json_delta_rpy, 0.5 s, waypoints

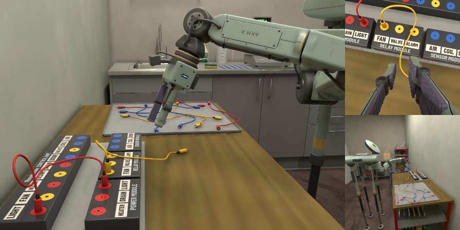R 732 163 147, 42 8 -90, 18 -98 0, 22. Base. Camera 768 894 357, -9 -96 -27, -100 9 0

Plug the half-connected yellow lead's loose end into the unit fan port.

{"arm": {"position": {"x": -55.4, "y": -105.4, "z": -61.2}, "rotation": {"roll": -5.2, "pitch": 26.4, "yaw": 12.9}}, "base": {"forward": -0.1, "left": -0.2, "turn_left": 0.0}}
